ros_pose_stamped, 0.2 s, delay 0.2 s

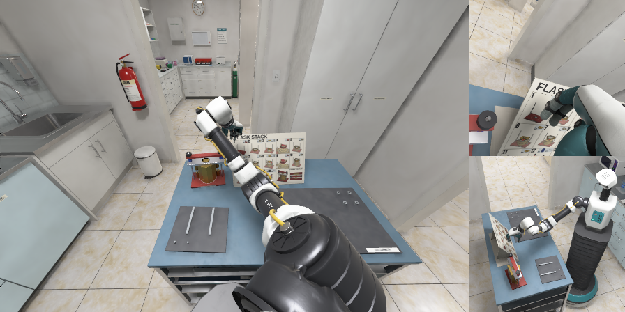R 464 -548 1151, -1 -1 -100, 26 -96 0, 52, tips 15 13 124, 24 81 125, 6 80 125, -10 40 66, -21 39 60. Base. Head -51 38. Camera 47 -72 1558, 50 -61 -62, -77 -63 0
pose: {position: {x: 0.4643, y: -0.5481, z: 1.1512}, orientation: {x: 0.991, y: 0.134, z: -0.006, w: 0.002}}
gripper: {position: 0.0524}
thumb: {thumb_x: 0.0149, thumb_y: 0.0131, thumb_z: 0.1242}
index: {index_x: 0.0238, index_y: 0.0806, index_z: 0.1251}
middle: {middle_x: 0.0065, middle_y: 0.0803, middle_z: 0.1251}
ring: {ring_x: -0.0101, ring_y: 0.0399, ring_z: 0.0659}
little: {little_x: -0.0212, little_y: 0.0387, little_z: 0.0596}
base: {forward: 0.0000, left: 0.0000, turn_left: 0.000}
head: {pan: -0.883, tilt: 0.663}

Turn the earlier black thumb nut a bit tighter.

finished: true
